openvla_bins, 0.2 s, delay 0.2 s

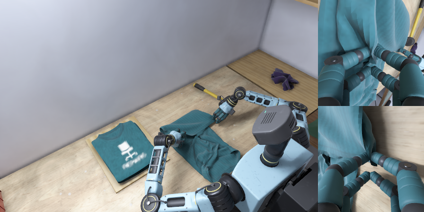R 355 85 1500, -52 73 45, 64 -1 77, 0, tips 18 -8 130, 19 7 129, -19 4 130, -19 -7 130. L 130 179 1379, 51 1 86, 27 -95 -15, 0, tips 19 9 129, 19 -6 128, -19 -5 127, -19 5 127. Base. Camera 2049, -5 -71 -71

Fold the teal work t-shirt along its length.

132 127 134 137 125 113 0 128 128 128 128 128 128 128 128 128 128 128 128 131 120 129 127 127 120 0 128 128 128 128 128 128 128 128 128 128 128 128 128 128 128
